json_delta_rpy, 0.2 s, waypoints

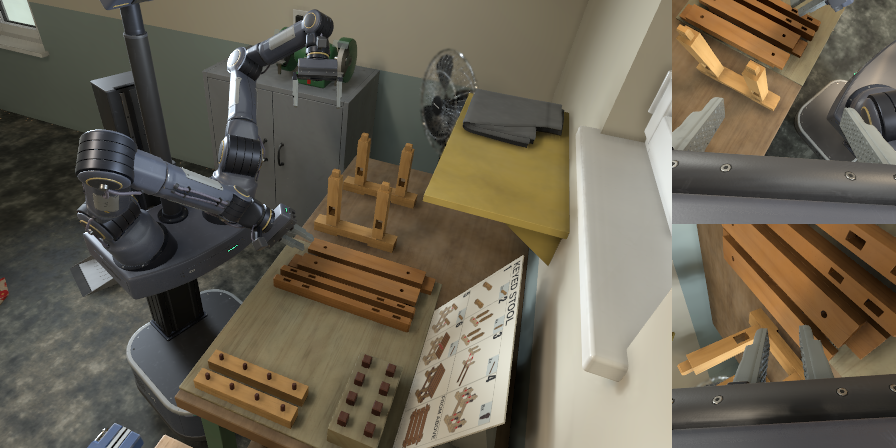R 403 133 137, 45 63 -63, -42 -48 -77, 28. L 193 386 377, 43 -44 -79, -71 -71 0, 110. Base. Camera 1048 -514 928, -50 60 -62, 74 67 5

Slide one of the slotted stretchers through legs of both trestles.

{"right": {"position": {"x": 6.7, "y": -7.4, "z": -10.0}, "rotation": {"roll": -7.3, "pitch": -6.2, "yaw": 3.9}}, "left": {"position": {"x": 0.0, "y": 0.3, "z": -0.2}, "rotation": {"roll": 0.0, "pitch": 0.2, "yaw": 0.3}}, "base": {"forward": -0.1, "left": -0.7, "turn_left": -0.1}}
